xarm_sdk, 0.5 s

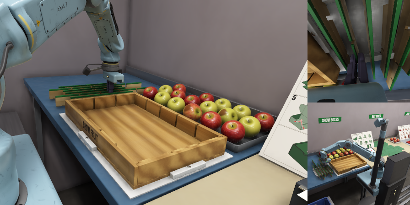R 519 470 40, 0 1 -100, 1 100 1, 4. Base. Camera 106 -357 299, 58 75 -30, 80 -59 8
arm.set_servo_cartesian([519.2, 470.2, 40.2, 179.6, -0.2, 179.4])
arm.set_gripper_position(50)
base.move(0.0, 0.0, 0.0)

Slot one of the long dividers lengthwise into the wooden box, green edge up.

arm.set_servo_cartesian([519.3, 470.2, 53.2, 179.6, -0.2, 179.4])
arm.set_gripper_position(2)
base.move(0.0, -0.1, 0.0)
